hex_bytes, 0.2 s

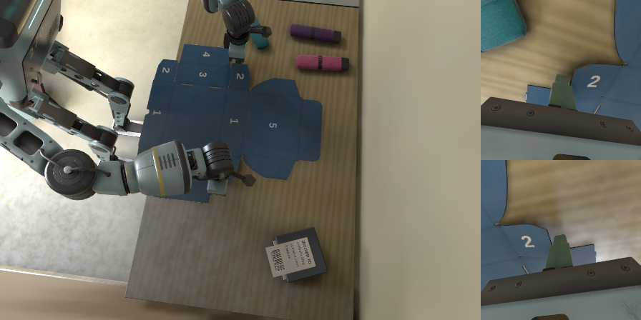R -57 961 246, 0 100 -1, -13 -1 -99, 0. L -6 962 668, 0 100 1, -12 1 -99, 0. Base. Camera 986, 0 95 31, 100 0 0

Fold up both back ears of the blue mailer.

7FE7A182087883F802FFF7FA86382477C8447FDFFF800800800
